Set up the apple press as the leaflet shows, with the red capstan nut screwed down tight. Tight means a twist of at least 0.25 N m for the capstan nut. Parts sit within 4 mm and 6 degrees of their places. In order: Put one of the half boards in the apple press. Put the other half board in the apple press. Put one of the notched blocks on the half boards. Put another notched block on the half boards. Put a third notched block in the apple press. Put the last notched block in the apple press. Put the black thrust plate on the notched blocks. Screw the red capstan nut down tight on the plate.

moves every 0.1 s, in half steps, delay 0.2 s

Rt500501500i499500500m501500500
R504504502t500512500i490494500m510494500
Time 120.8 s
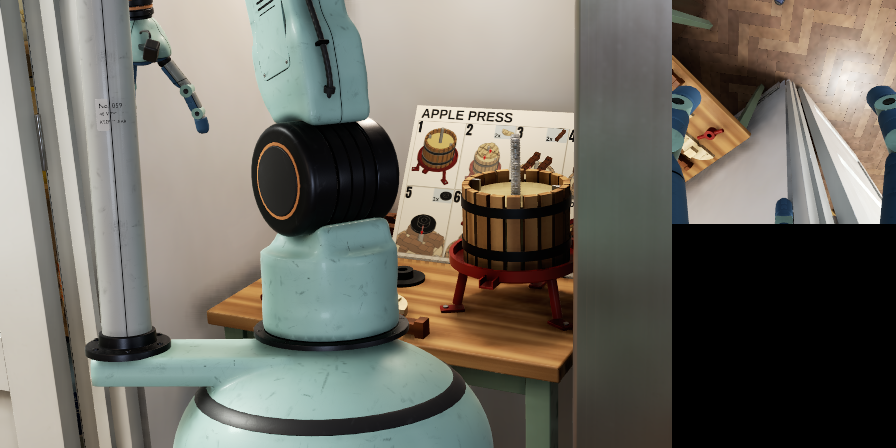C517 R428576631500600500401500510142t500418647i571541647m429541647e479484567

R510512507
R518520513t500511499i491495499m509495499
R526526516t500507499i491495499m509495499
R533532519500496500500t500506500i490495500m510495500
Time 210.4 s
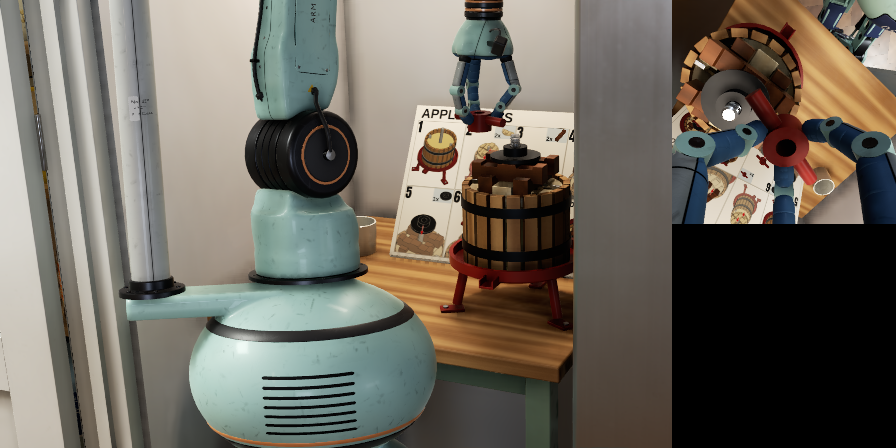C517 R556589688494600494406497535032t500477646i522513647m480512646e493496648

R524512500
hold
hold
hold
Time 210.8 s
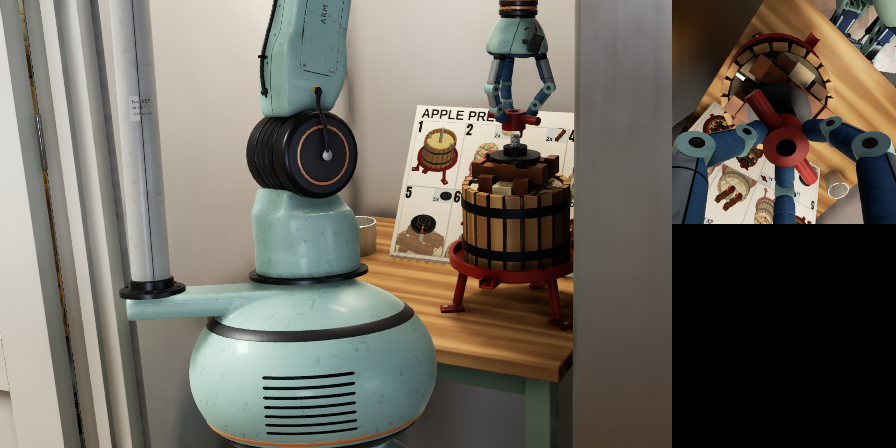C517 R565591687494600493406497535032t500477646i522513647m480512646e498498651

hold
R502504501
R502508501
R502510501
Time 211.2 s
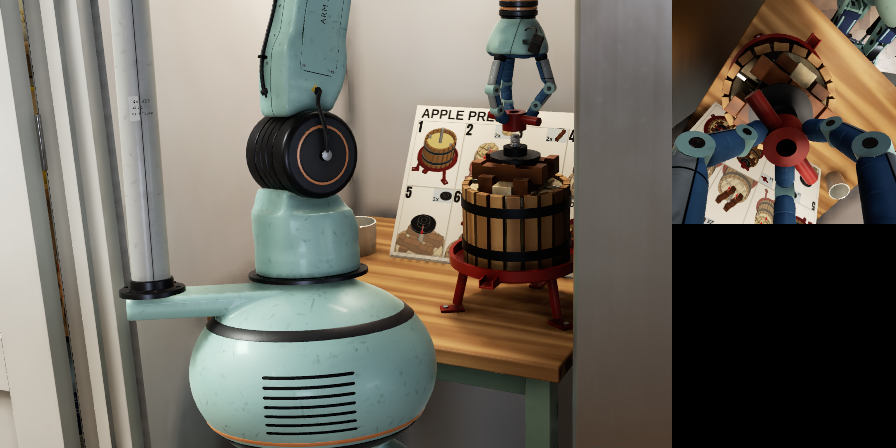C517 R565591688495600493406498535032t500477646i522513647m480512646e498498651

R500510500
R500510500
R500508500
R500504500
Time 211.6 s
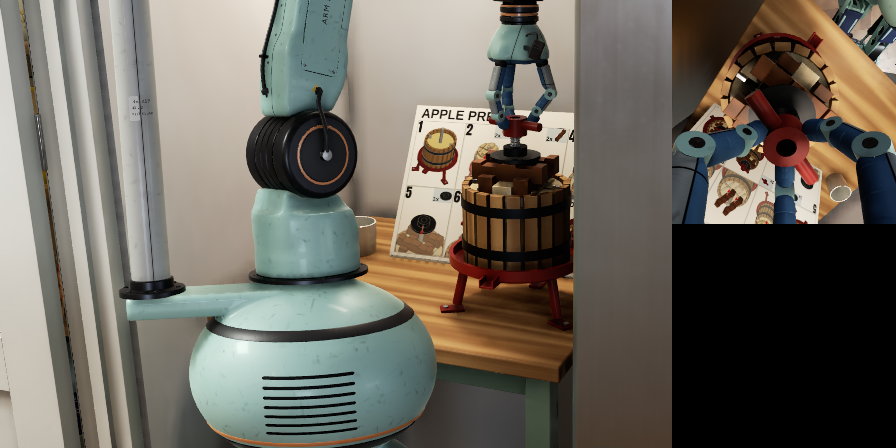C517 R565594688495600493406498535032t500477646i522513647m480512646e499498651

R500498500
hold
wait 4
R500500500500514500500
R500500500500532500500
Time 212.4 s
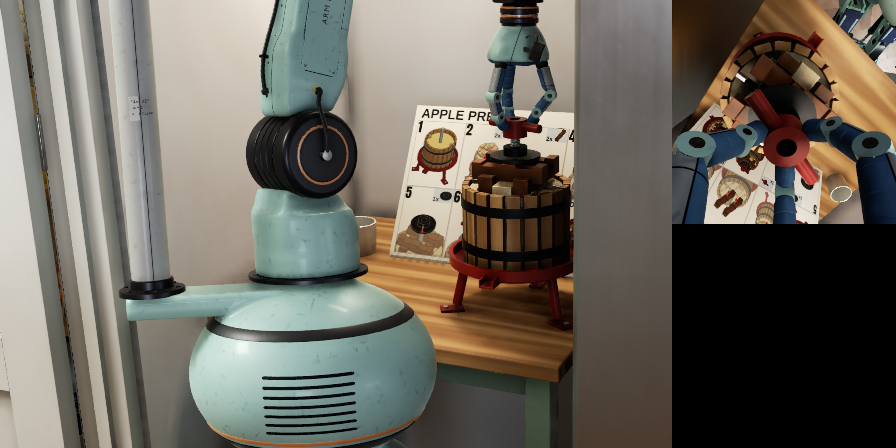C517 R565594688495600493406498535032t500477646i522513647m480512646e499498651

R501500498500544500500
R501500498500552500500t501514494i480488489m515491493
R499500497500562500500
R499500497500568500500t501510496i484491493m512493495
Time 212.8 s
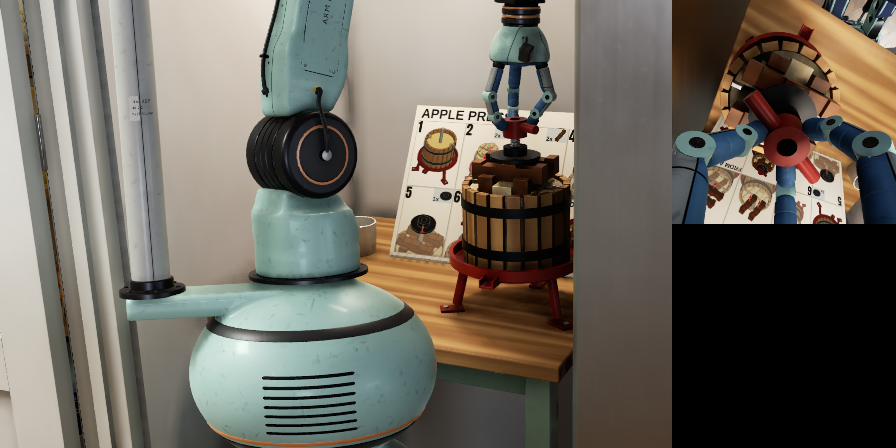C517 R565594688493600495421498561032t500477646i523513647m481513646e499498651

R498500499501570498500t500504498i495497498m504498498
R498502499502570496500t500499500i501500500m500501500
R496502498500570496500t500497500i503502500m498502500
R496502498500570496500t500499500i501501500m500501500
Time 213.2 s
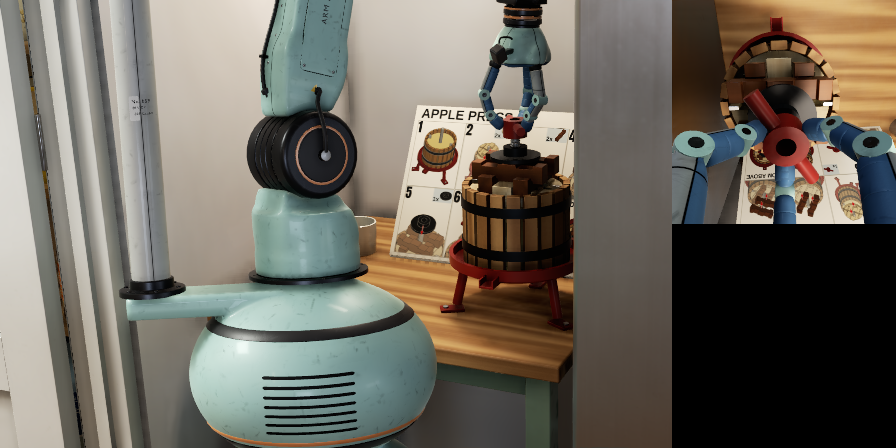C517 R565594687493600499462498592034t500475646i524513647m480513646e498497650

R497502501500570496500t500498500i502501500m498502500
R497502501500570496500t500494500i505503500m495504500
R497504501497570497500t500491500m492504500
R497504501497570497500t500492500i503502500
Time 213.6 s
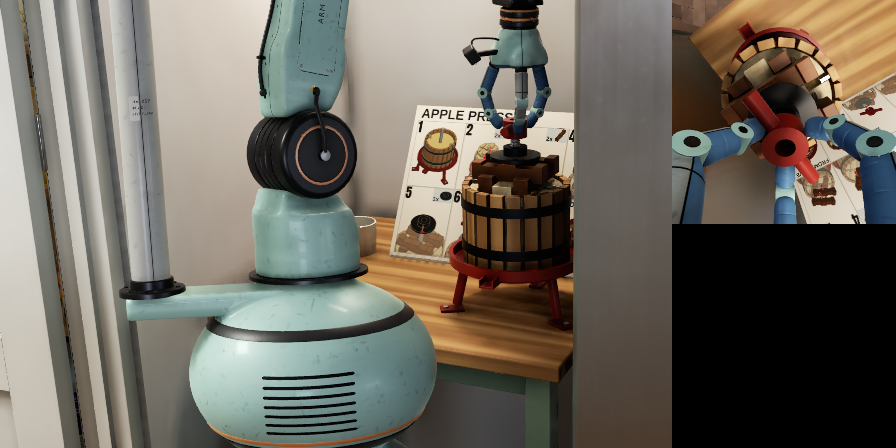C517 R565594687498600501521499598044t500470647i527515647m476516646e496497649

R499502502497570497500t500491500i504502500m494502500
R500500500497570497500t500491499i505503500m494502500
R500500500499570497500t500492499m495502500
R500502500500570500500t500492499i505503500m495503500
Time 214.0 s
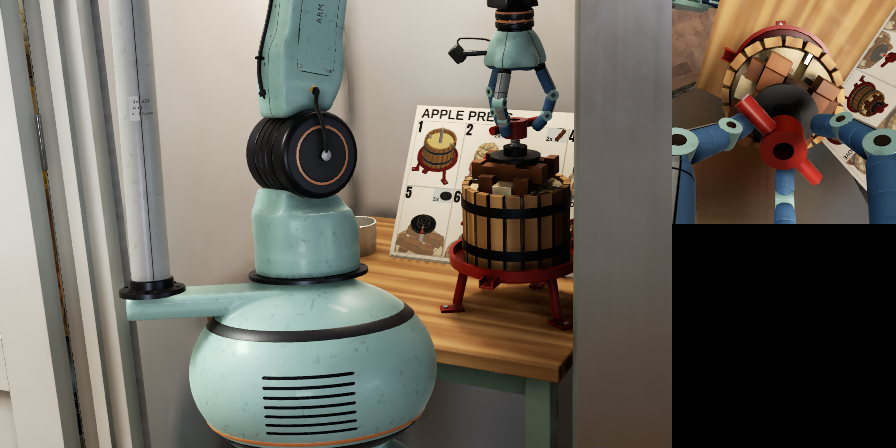C517 R565595687501600500567500574061t500459646i532518647m468519646e495497649

R500502500500570500500
R502500501500570500500t500494500i504503500m495503500
R502500501502572501500i503502500
R504500500502572501500t500496501i505503500m495502501
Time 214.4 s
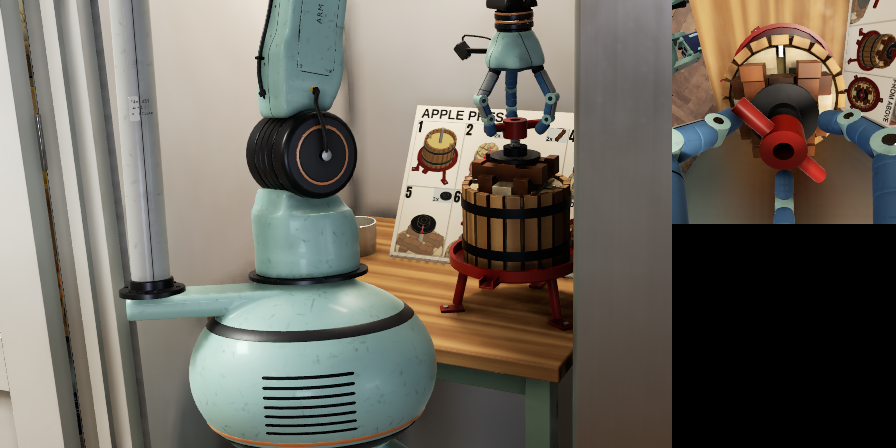C517 R565595687500600499593500536071t500452646i536521647m464521646e495497649

R507500499500570500500m497502500
R505500498500570500500t500496500i505503500m496502500
R506500496500570500500t500498500
R504500495501570498500t500497500i504503500m495502500
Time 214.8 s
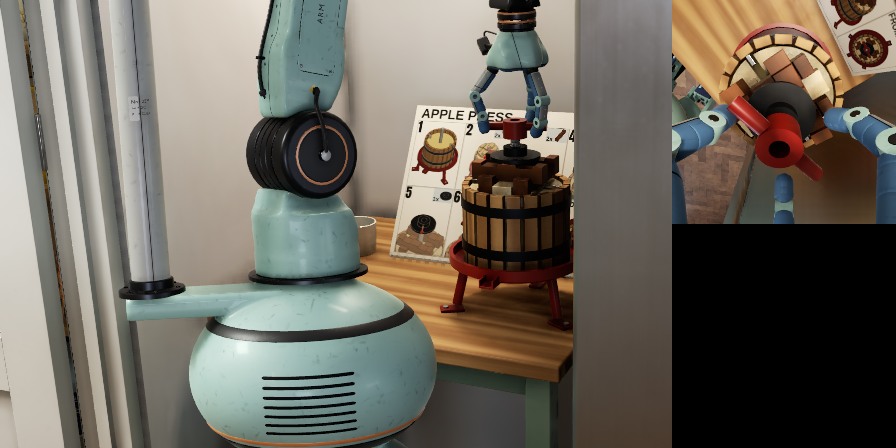C517 R566595687500600500597500476083t500447646i541524647m459524647e496497649

R502500495501570498500i503502500
R501500492500570500500t500497500i504502500m495503500
R500500491500570500500
R500502491500570500500t500497500i505502500m496503500
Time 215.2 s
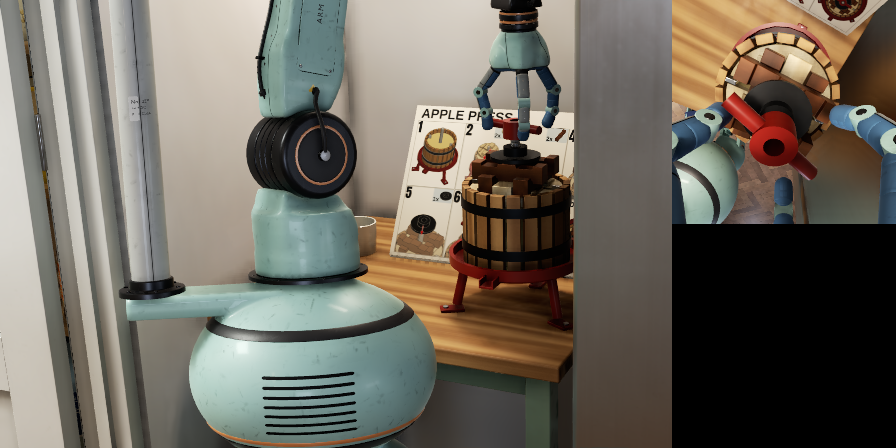C517 R567595685500600500572500431092t500443646i545526647m454526647e496497649

R497502492500570500500
R495500491500570500500t500496500i505503500m496503500
R493500490500570500500
R491500491500570500500t500496500i504503500m495503500
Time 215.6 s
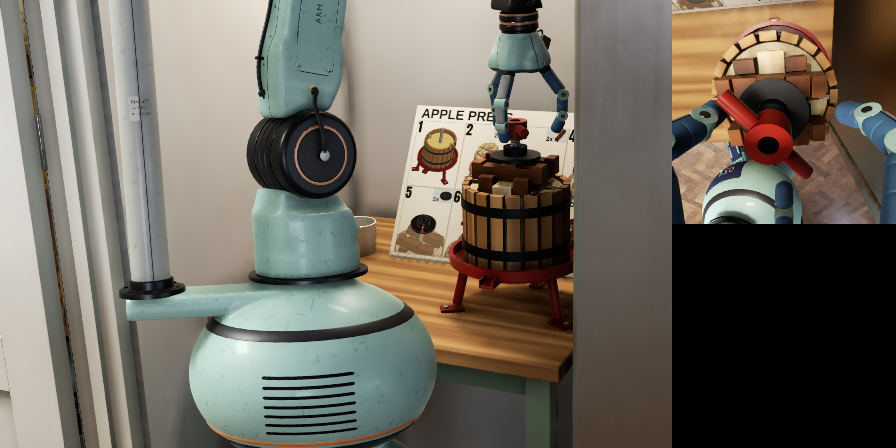C517 R566595684500600500527500404102t500438646i550529647m450529647e495496648

R489500495500570500500
R492500494500566500500
R513500486500542500500m499500500
R533500475t500501501
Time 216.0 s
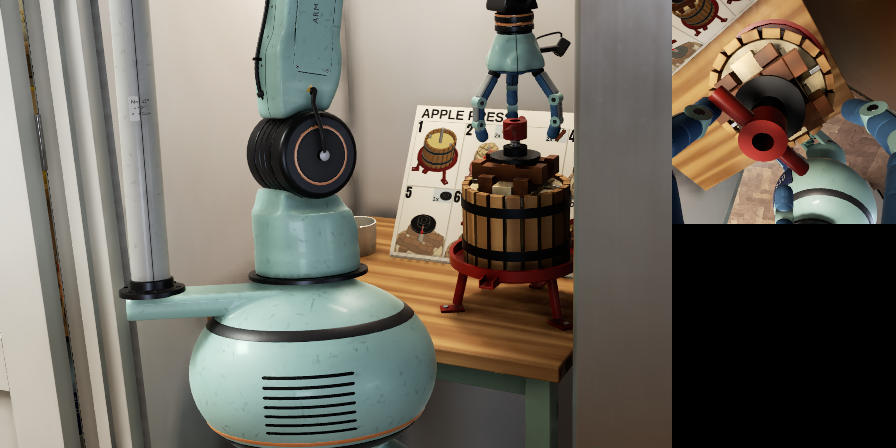C517 R564595682500600500482500402110t500435646i553531647m447531647e493496647

R536502455t500502501
R526502437t500503500
R501502430t500504500
R472502435t500504500
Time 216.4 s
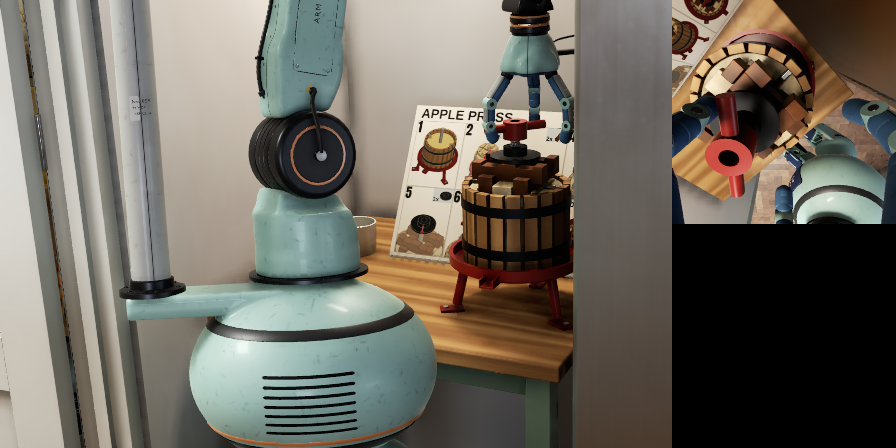C517 R571595673500600500476500403110t500435647i553531647m446531647e496496647

R447500452t500504500
R432500476
R431502508t500503500
R437502533t500502500
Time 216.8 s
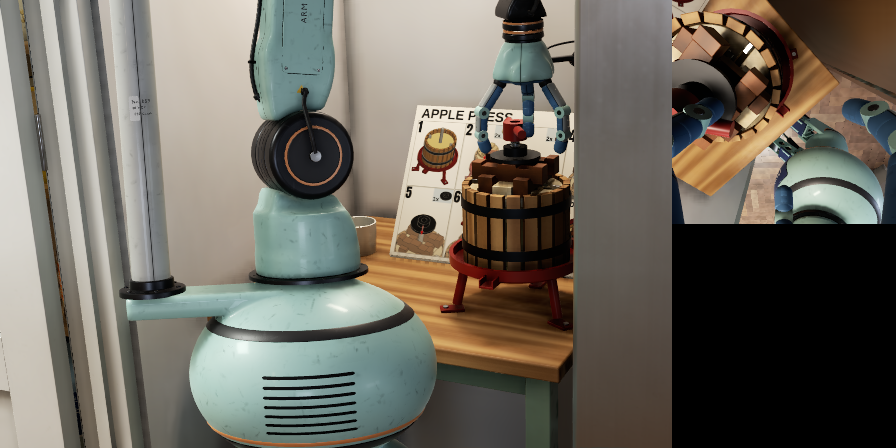C517 R561596663501600500476500403108t500438647i553531647m446531647e485494642

R457502546
R478500549t500499500
R492500532t500498500
Rt500497500
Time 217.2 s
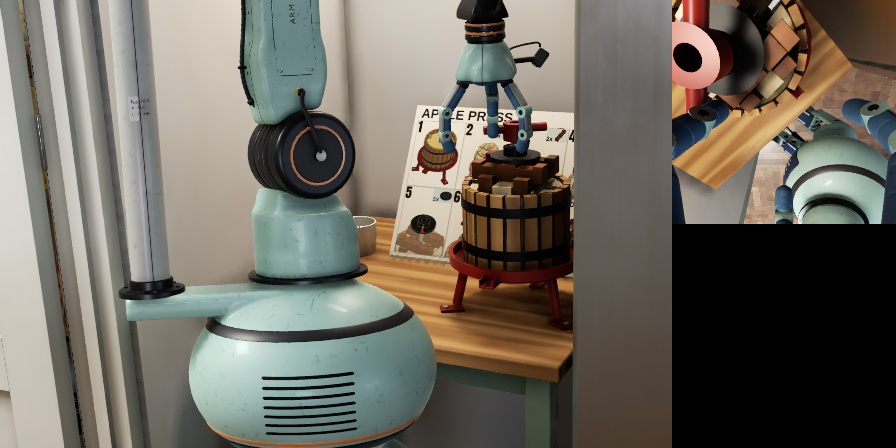C517 R551596671501600499476500403106t500441647i553531647m446531647e480494640

Rt500497500
Rt500497500
R502500505t500497500
R509500524
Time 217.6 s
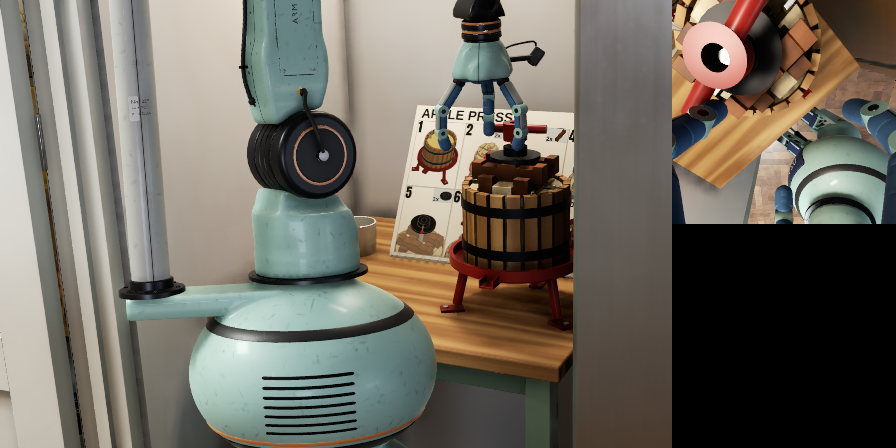C517 R551596673500600500476500403107t500439647i553531647m446531647e480494640

R519500541t500497500
R539502544
R556502536
R569500513t500497499
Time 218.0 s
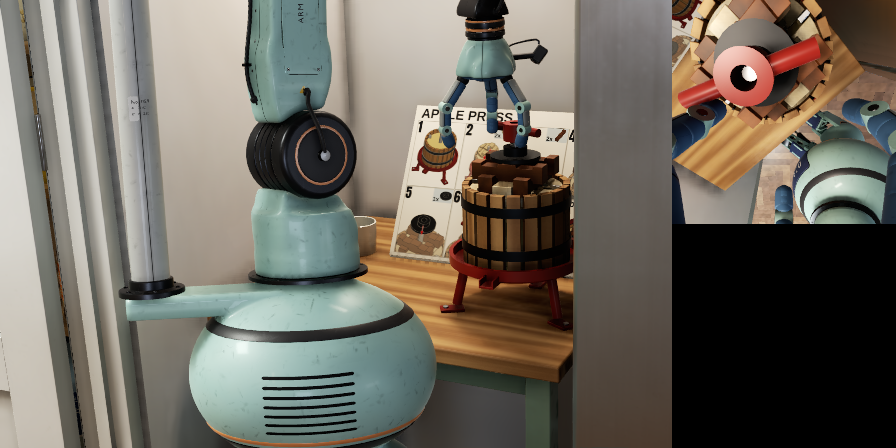C517 R555596680500600499477499403107t500438647i553531647m446531647e486495643

R569500487
R556500459
R536500439t500501500
R507502431
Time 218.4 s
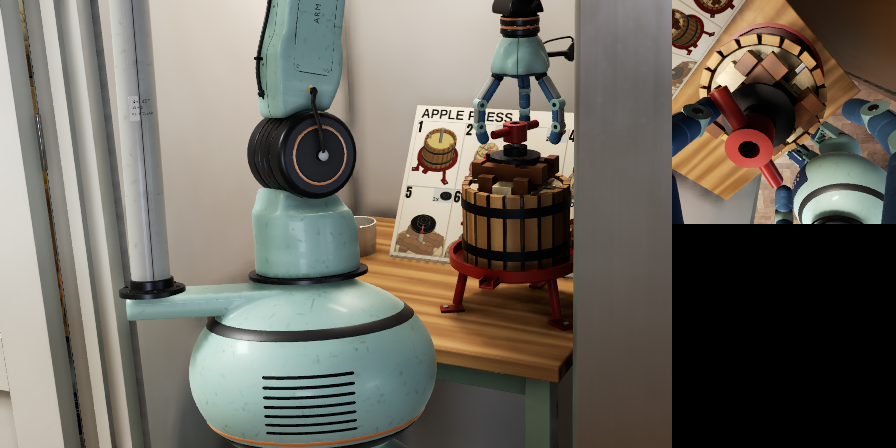C517 R570596676500600500477500403110t500435646i553531647m446531647e496496648

R482502433t500503501
R456502447
R437500469t500504501
R429500497t500504500
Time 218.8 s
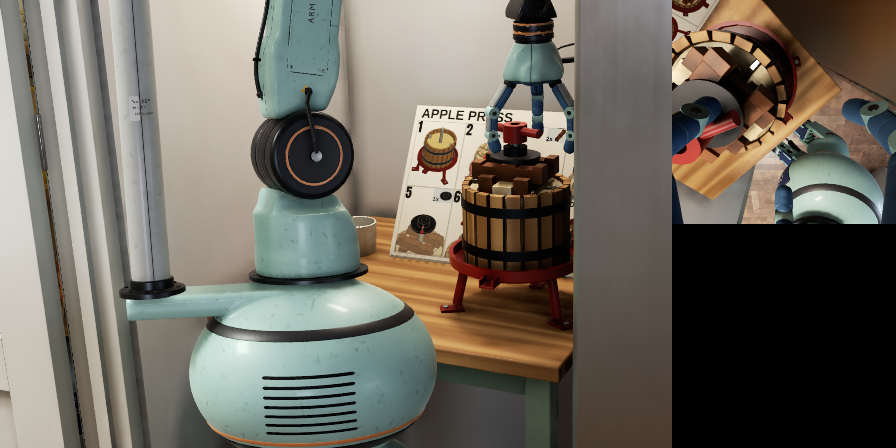C517 R566597664500600500476500403109t500435646i553531647m446531647e490495644

R435502523
R452502548t500502500
R473502565
R501500571t500499500
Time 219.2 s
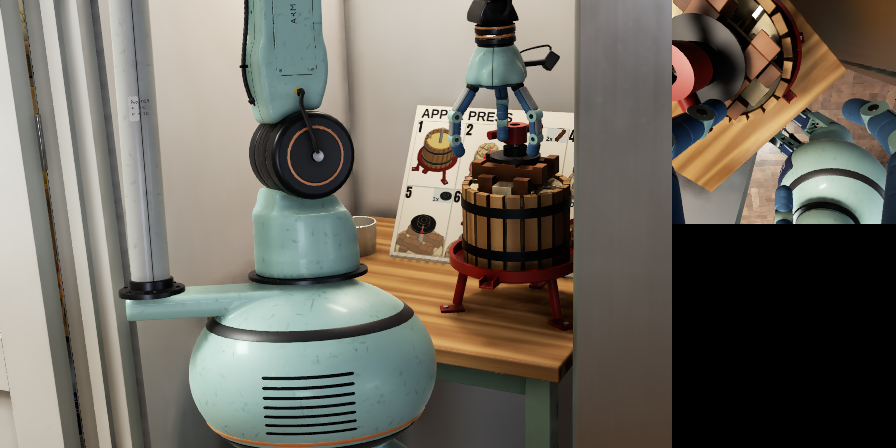C517 R553597668501600499476500403106t500440647i553531647m446531647e480494640

R528502565
R554502546t500497500
R569502522t500496500
R568500491
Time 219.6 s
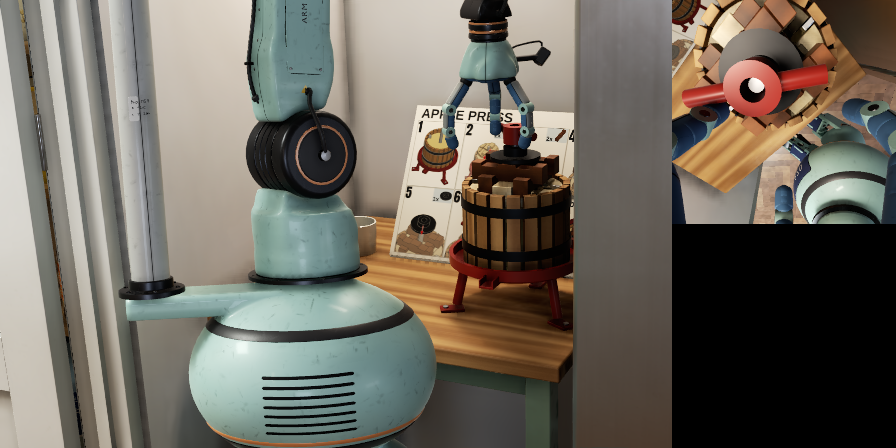C517 R557597681500600499477499403106t500441647i553531647m446531647e489495645

R561500466t500497499
R543500445t500498499
R517500433
R487500433t500501500
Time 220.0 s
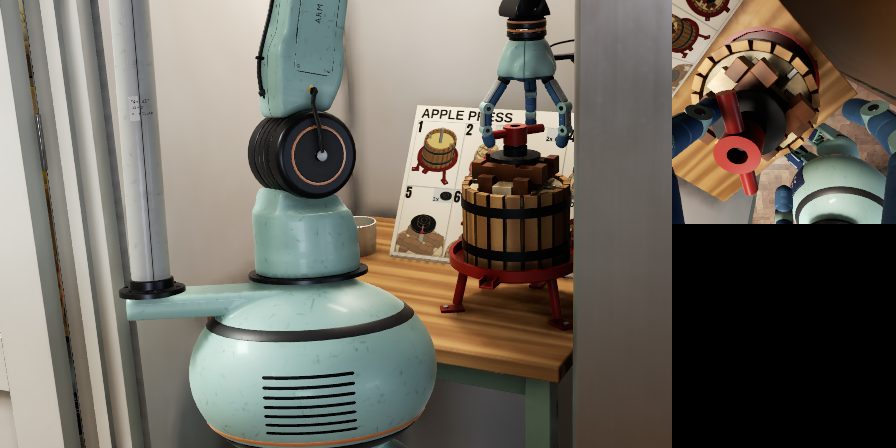C517 R570597675500600500477500403109t500436646i553531647m446531647e497497648

R461502441t500502501
R440502462t500503501
R431502488t500504501
R433502518t500504500
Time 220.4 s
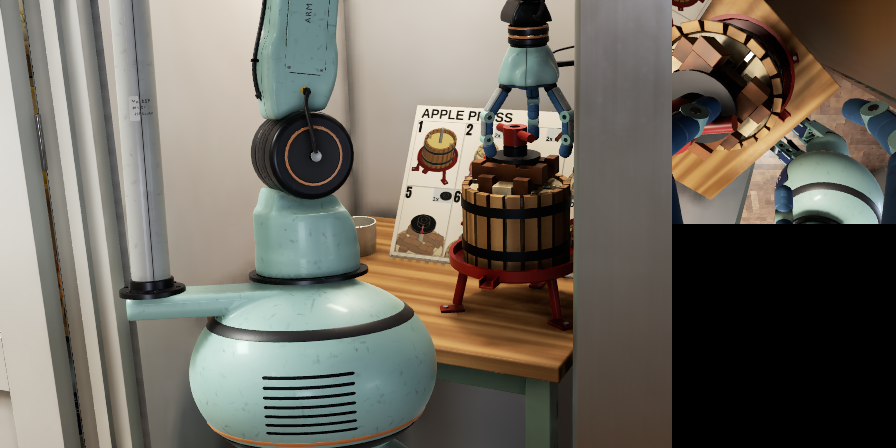C517 R561598663501600500476500403109t500436647i553531647m446531647e488495643

R444502541t500503500
R468500560
R494500572
R522502567t500498500
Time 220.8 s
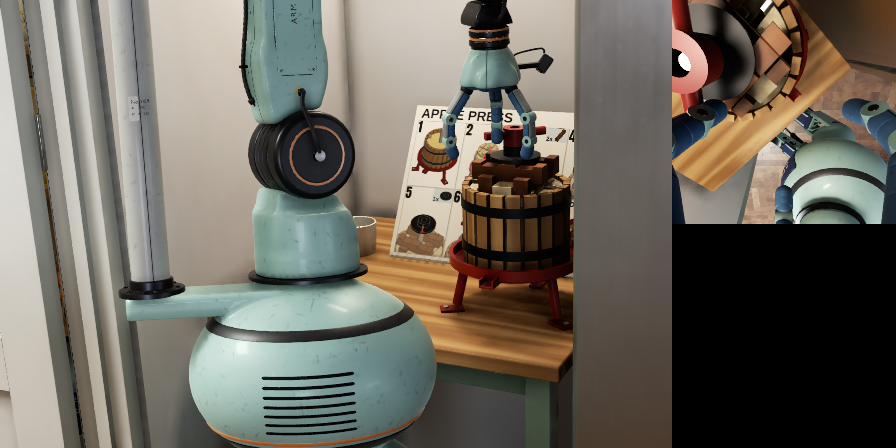C517 R552598670501600499476500403106t500441647i553531647m446531647e481494641

R546502554
R564500529t500496500
R572500502
R565502472
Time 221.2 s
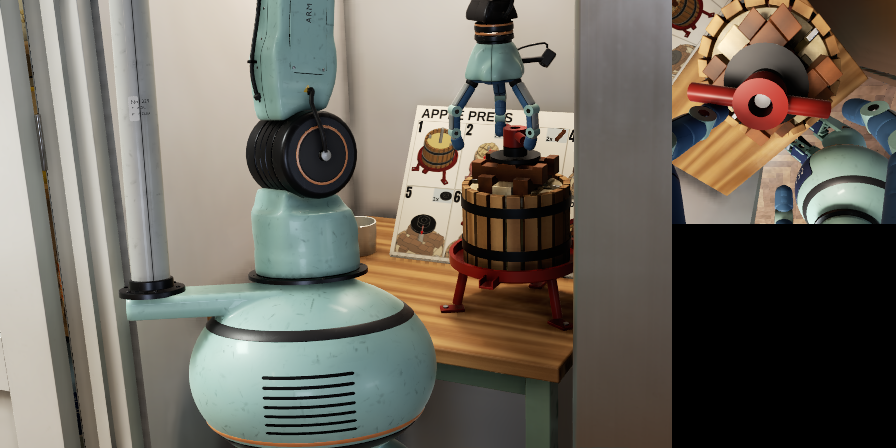C517 R560598682500600499476499403106t500440647i553531647m446531647e491496646

R551502451
R526500442
R506500448
R498500471
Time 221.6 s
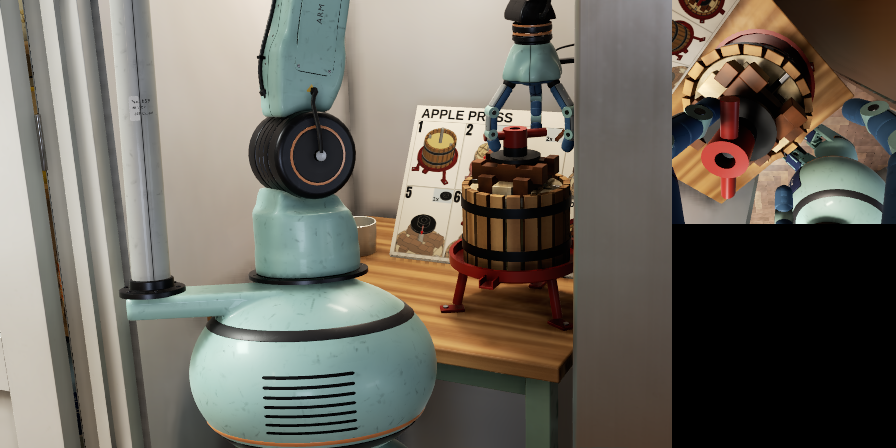C517 R571598673500600500477500403109t500436647i553531647m446531647e497497647

R498500490t500501500
Rt500502500
R500500500t500502499
hold
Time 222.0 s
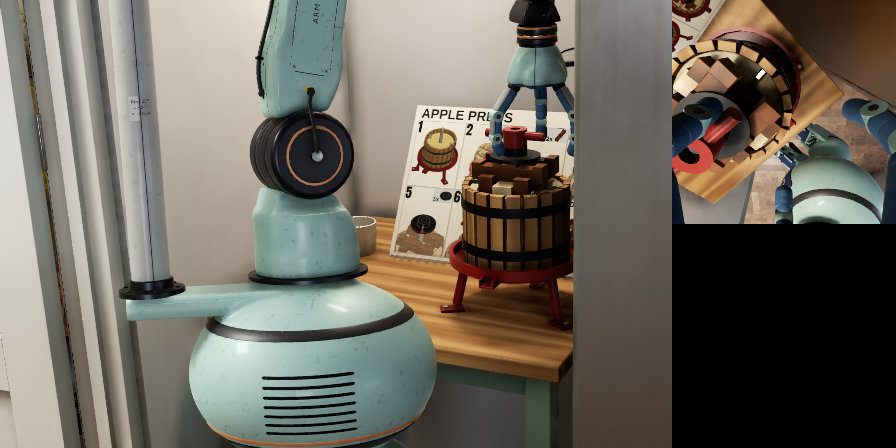C517 R571598669500600500476500403109t500436647i553531647m446531647e496496647

R498500495t500502500
R495500491t500503500
R496500489
R496500489
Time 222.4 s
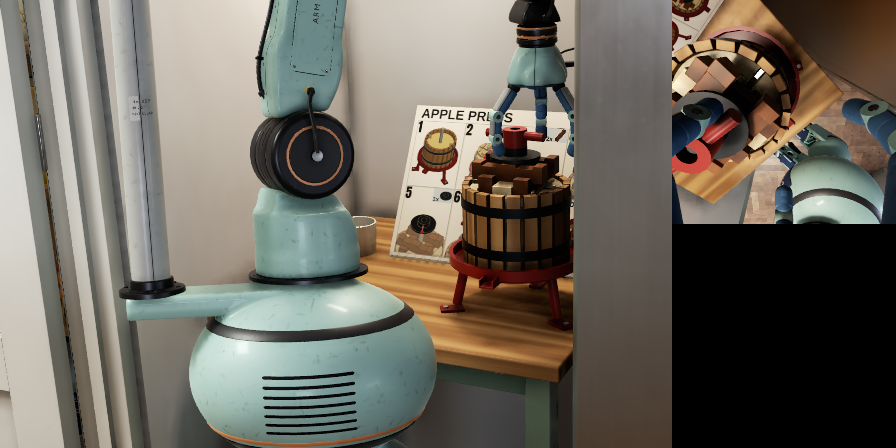C517 R570598669500600500476500403108t500437646i553531647m446531647e496496646

R494500489t500502501
R492500490t500502501
R491500491
R493500492
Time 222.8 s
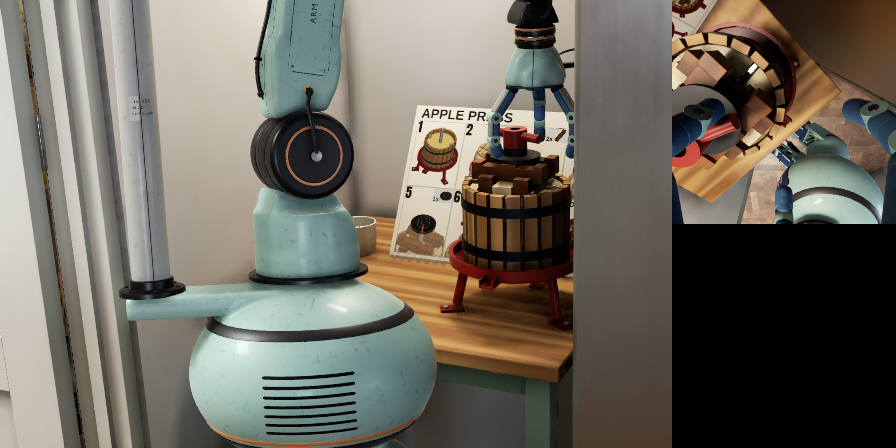C517 R569598666500600500476500403108t500437646i553531647m446531647e494496646

R493500492
R491500491
R489500491
R489500491t500504501
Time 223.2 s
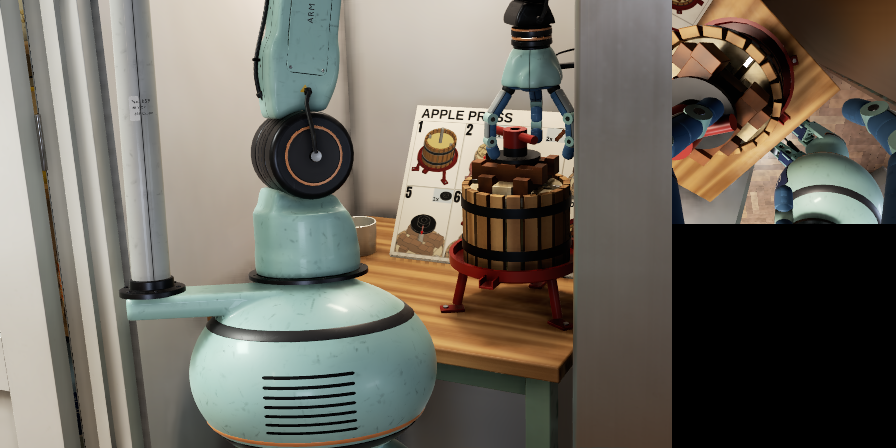C517 R568598665501600500476500403109t500436646i553531647m446531647e493495645

R488500492t500505501
R485500493t500507501
R484500493t500508500
R484500493t500509500
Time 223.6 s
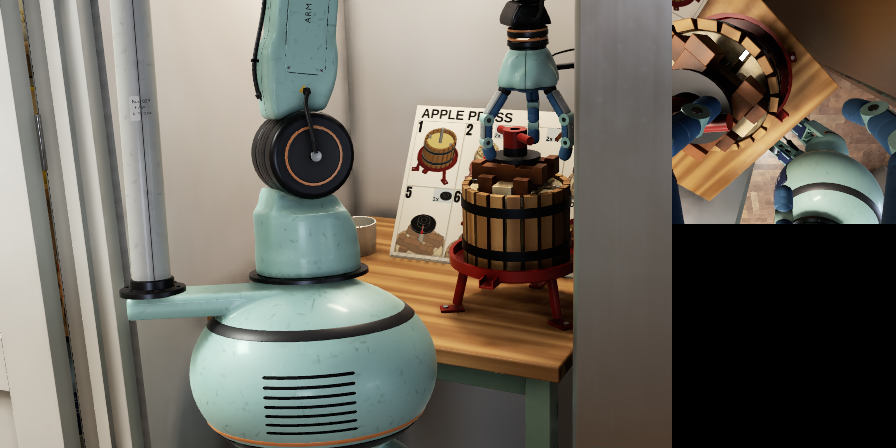C517 R566598663501600500475500403110t500434647i553531647m446531647e491495644

R498500499500500500500t500510500
R502500501500498500500
Rt500510501
hold
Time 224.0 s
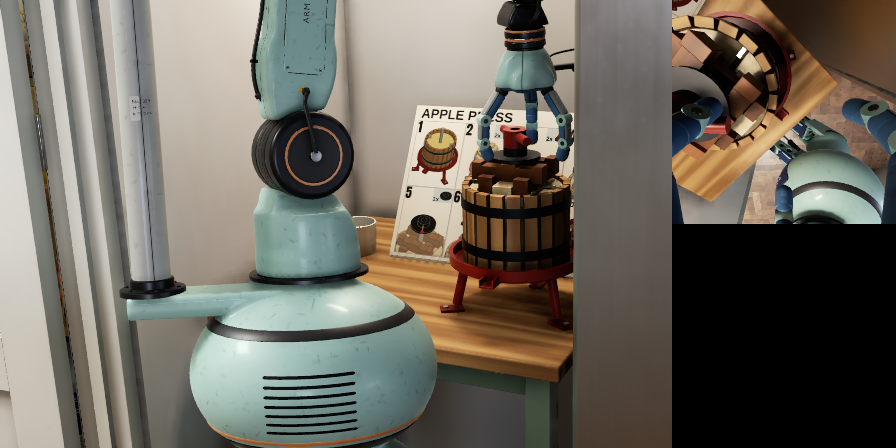C517 R566598663501600500474500403108t500438646i553531647m446531647e490495644

hold
Rt500507500
R497500497
R504498502498496504500
R513494510500494504500t500506500
R513482510501494503500t500504500
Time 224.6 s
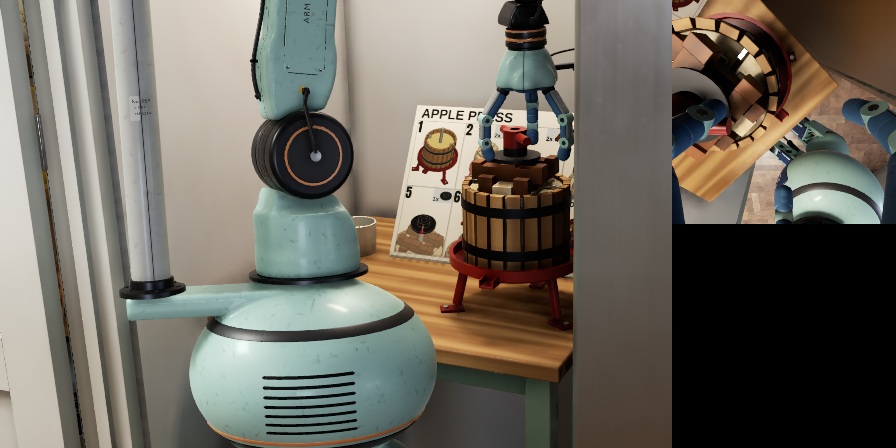C517 R567598664500600500475500403106t500440647i553531647m446531647e491495644

R505468504t500499500
R498448505t500495500
R492430507499502497500t500494500
R490420513
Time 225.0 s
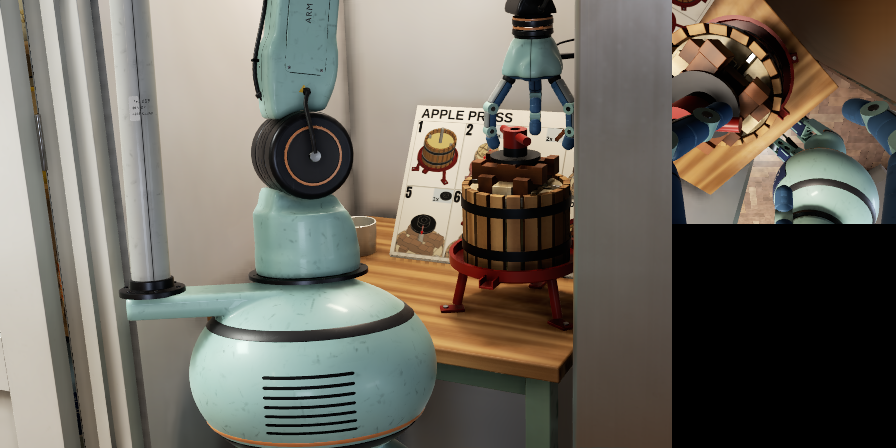C517 R568589665500600500477500403105t500441647i553531647m446531647e491495644

R490416517500502500500
R488426517
R488446512
R485472509
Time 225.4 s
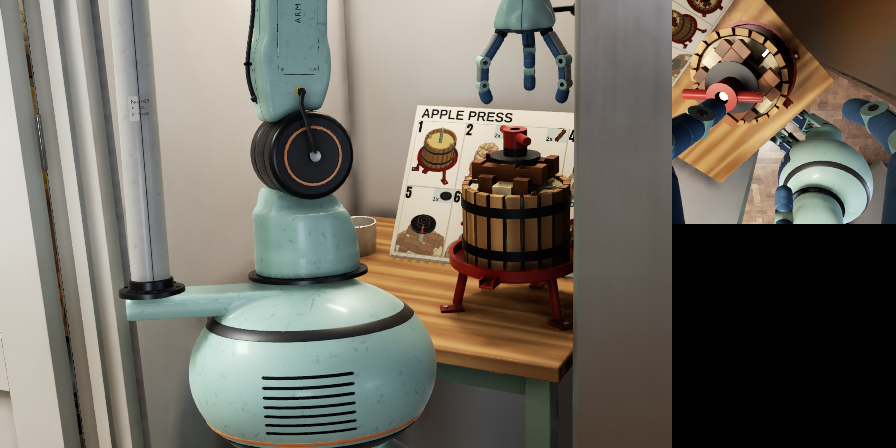C517 R566574668500600500476500403107t500438647i553531647m446531647e484494642

R483492503
R488502501
hold
hold
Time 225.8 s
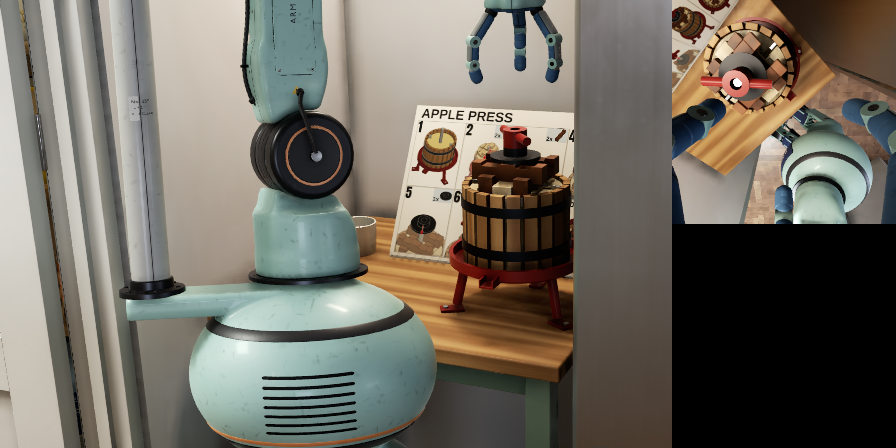C517 R562570669500600500476500403107t500438647i553531647m446531647e481494641

hold
hold
hold
hold
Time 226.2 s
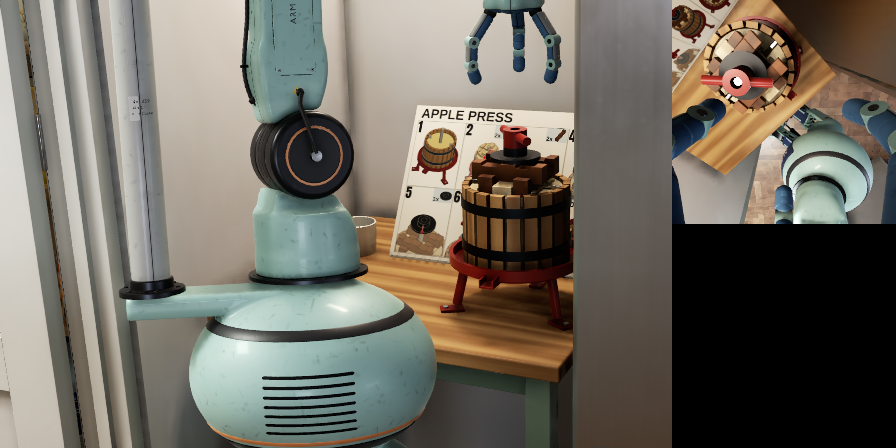C517 R562570669500600500476500403107t500438647i553531647m446531647e481494641

hold
hold
hold
hold
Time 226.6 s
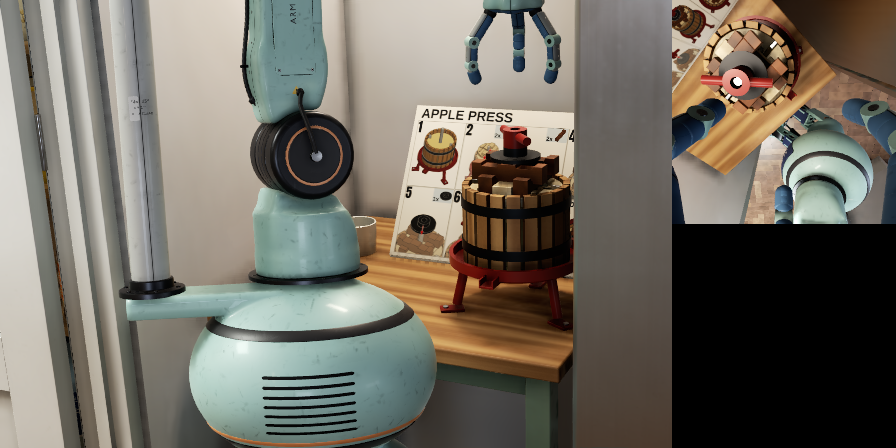C517 R563571669500600500476500403107t500438647i553531647m446531647e481494641

done
